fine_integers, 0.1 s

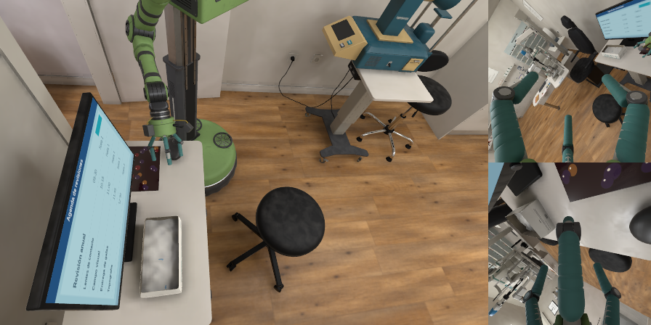R 268 -448 896, 56 -38 -74, -61 41 -67, 95. L 429 74 1458, 38 -88 -28, -90 -30 -31, 102. Camera 659 -742 1685, -20 50 -84, 78 60 17
26831,-44813,89603,-12471,23424,-9116,9514,42924,7352,145829,16090,-14809,15003,10200

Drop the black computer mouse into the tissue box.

22583,-40000,89103,-12909,23269,-8787,10011,42794,7583,145844,16078,-14794,15025,10200
